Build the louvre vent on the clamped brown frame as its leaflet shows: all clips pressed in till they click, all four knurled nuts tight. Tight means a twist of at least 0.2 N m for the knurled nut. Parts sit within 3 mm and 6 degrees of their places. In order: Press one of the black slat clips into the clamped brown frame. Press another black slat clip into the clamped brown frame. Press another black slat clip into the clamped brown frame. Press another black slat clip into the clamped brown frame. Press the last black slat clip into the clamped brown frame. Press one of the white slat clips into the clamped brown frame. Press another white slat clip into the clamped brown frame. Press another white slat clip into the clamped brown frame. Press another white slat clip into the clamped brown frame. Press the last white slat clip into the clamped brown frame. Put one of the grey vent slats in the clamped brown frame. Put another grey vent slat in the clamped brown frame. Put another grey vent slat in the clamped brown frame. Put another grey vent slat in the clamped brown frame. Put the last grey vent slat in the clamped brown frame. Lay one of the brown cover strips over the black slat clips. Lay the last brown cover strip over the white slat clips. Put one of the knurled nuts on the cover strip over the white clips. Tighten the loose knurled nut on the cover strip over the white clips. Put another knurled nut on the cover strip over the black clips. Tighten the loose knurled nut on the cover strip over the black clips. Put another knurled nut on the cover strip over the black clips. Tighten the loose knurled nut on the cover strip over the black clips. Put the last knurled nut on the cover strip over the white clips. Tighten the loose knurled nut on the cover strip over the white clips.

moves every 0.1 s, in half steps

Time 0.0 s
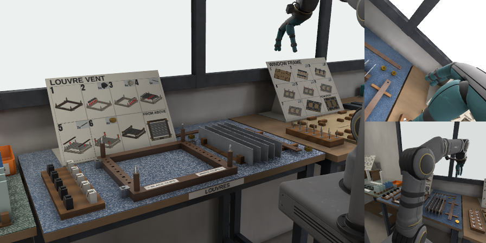C515 R589518547500600500467500594081t513490603i518589604m503589605e612491449

R501500502
R501494502
R501480502e500482500
R501462502e500464500
R501448502e500448500
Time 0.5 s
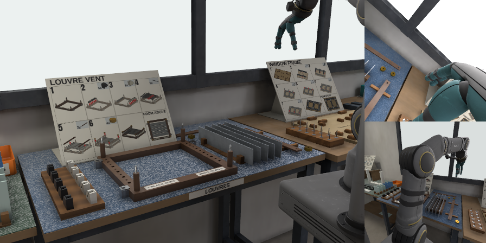C515 R589515547500600500467500594081t513490603i518589604m503589605e612489449

R501446502e500444500
R501456502e502452499
Re502470499
hold
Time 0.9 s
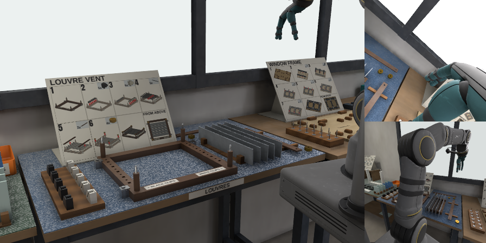C515 R589508547500600500467500594081t513490603i518589604m503589605e613481449

hold
hold
hold
B501503501
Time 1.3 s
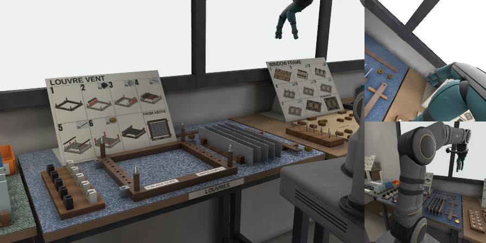C515 R589508547500600500467500594081t513490603i518589604m503589605e613480449

B502511504
B503522508
B505534512
B507544515
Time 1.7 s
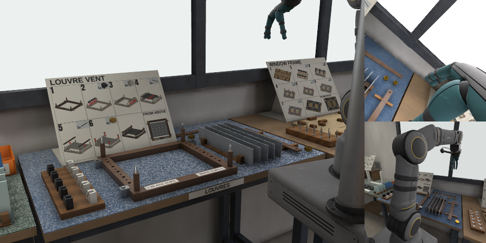C515 R575508545500600500464500593081t513490603i518589604m503589605e604480447

B508552518
B509559520
B509564522
B510568524
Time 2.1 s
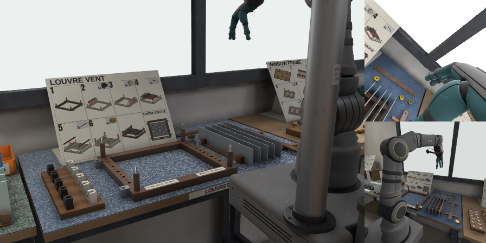C515 R543508537500600500459500591081t513490603i518589604m503589605e579480442

B510569524
B510568524
B509564523
B508559521
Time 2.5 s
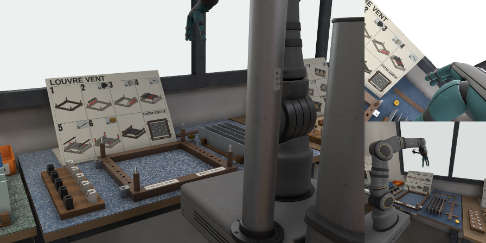C515 R507508525500600500453500588081t513490603i518589604m503589605e550480433

B508552518
B507544515
B505534512
B504523508
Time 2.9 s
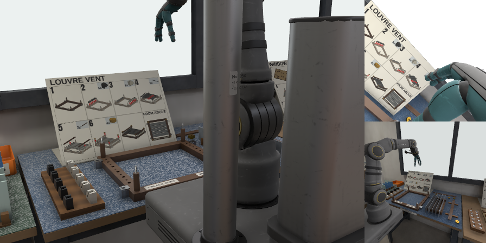C515 R486508517500600500449500586081t513490603i518589604m503589605e531480426

B502511504
hold
hold
hold
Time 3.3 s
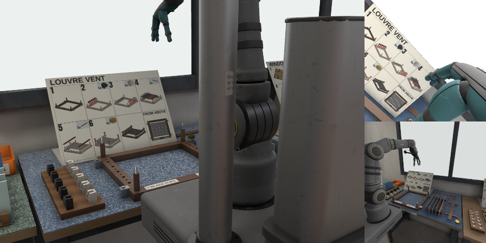C515 R485508517500600500449500586081t513490603i518589604m503589605e528480425

R497500499
hold
hold
R498502501
R482512495499492498500
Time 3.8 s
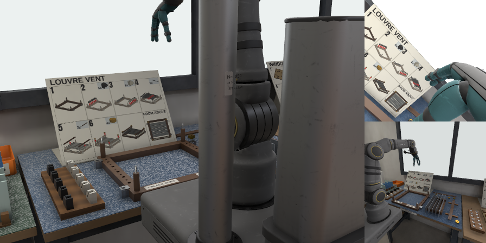C515 R485508516500600500449500586081t513490603i518589604m503589605e528480425

R450534480496474498500
R405568456495448496500
R359604424493422497500
R325636384493402497500
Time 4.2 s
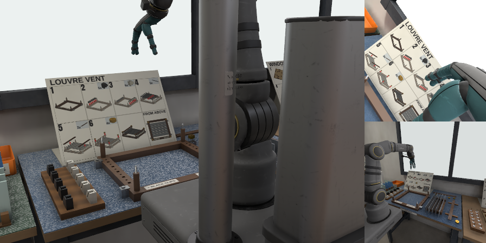C515 R469520508503600498425503567081t513490603i518589604m503589605e526481425

R311658343493388500500
R316674303495380503500e457508505
R339680273496380508500e453508498
R374678257498388508500e452510494
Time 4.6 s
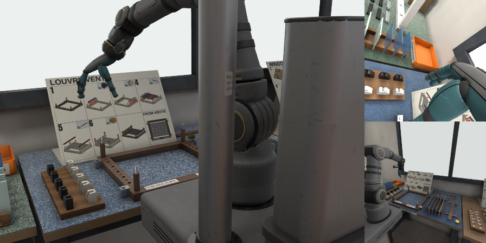C515 R439548477503600497400503506081t513490603i518589604m503590605e520482427

R416668258498400508500e454510490
R455650277500412507500e459510489
R484626308502428506500e465508487
R504596352503446505500
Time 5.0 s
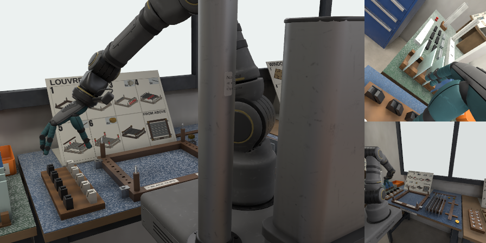C515 R431572441501600499409500459081t513490603i518589604m503590605e513483425

R510566401502464503500
R510534447501480502500
R505514479
hold
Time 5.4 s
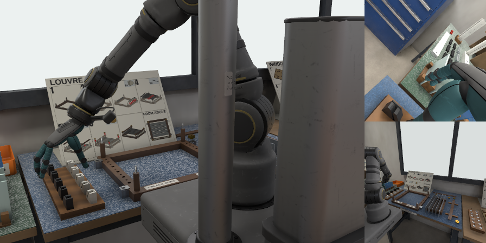C515 R432578432500600500414500449081t513490603i518589604m503590605e511484424

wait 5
R502498503
hold
hold
hold
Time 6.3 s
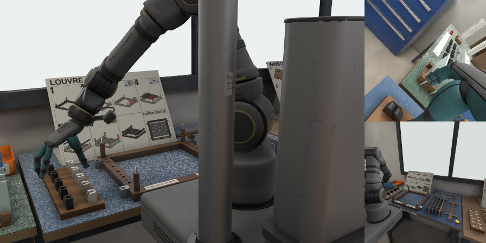C515 R432578432500600500414500449081t513490603i518589604m503590605e511484424

R501508502t500501500i500499500m500498500
R501520502t500507501i500493501m500493500
R501540502t500511501i500488501m500488500
R501554502t500515501i500486501m500488500
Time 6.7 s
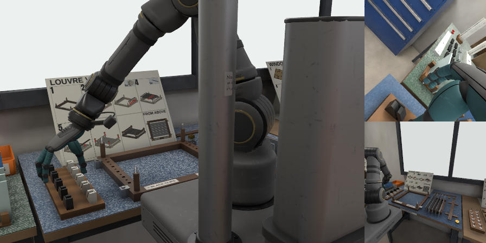C515 R432582432500600500414500449069t513498605i518579605m503580605e509484425

R501554502t500512500i500488500m500488500
R503544501t500512500i500489500m500488500
R503526501t500512500i500490500m500488500
Rt500512500i500489500m500488500
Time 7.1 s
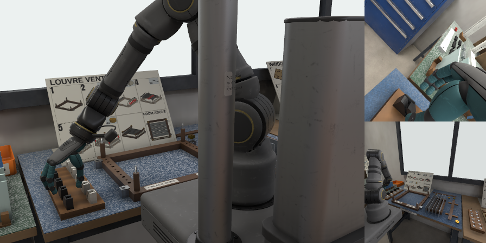C515 R432589432500600500414500449043t513511605i518567606m503567605e505487427

Rt500508499i500496499m500498499
Rt500499500i500498500m500499500
Rt500502500i500498500m500497500
Rt501510498i500492498m500495499
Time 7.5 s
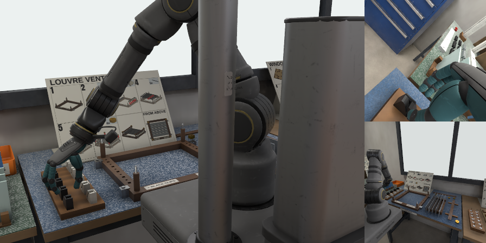C515 R433589432500600500414500449030t513518604i518560605m504561605e505487428

Rt500502500i500498500m500498500
R498504501t500505499i500496500m500498500
R498514501t499497501i500503501m500500501
R499526503
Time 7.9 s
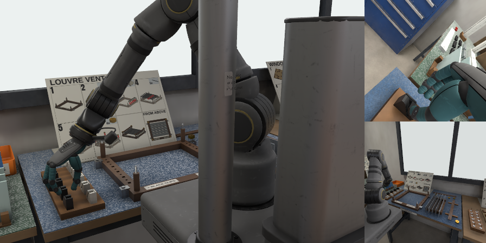C515 R432590432500600500414500449024t513522604i518558605m504559605e504487428

R499534503
R499534503i500501500
R501532502t500499500
R501522502
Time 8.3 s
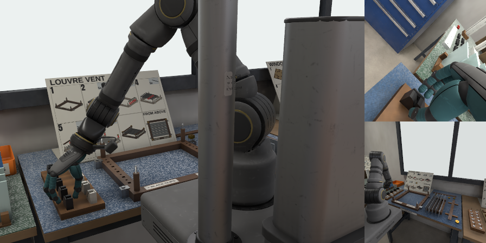C515 R432595432500600500414500449027t512520605i518559605m504560605e501489430

hold
hold
hold
R501500502t500505500i500495500m500495500
hold
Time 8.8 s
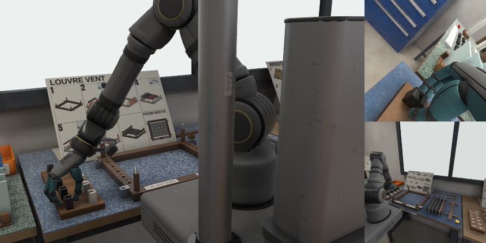C515 R432597432500600500414500449025t512520605i518558605m504558606e500490431

Rt500505500i500495500m500494500
Rt500504500i500495500m500494500
Rt500504500i500496500
Rt501508498i500495499m500497499
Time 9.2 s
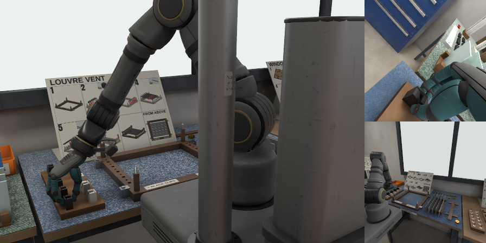C515 R432597432500600500414500449014t513525605i518552606m504552606e500490431

Rt502516494i499491496m500496497
Rt502520492i499489495m500494496
R501496502t501516494i500490496m500495497
R500488500t502518494i500488496m500493498
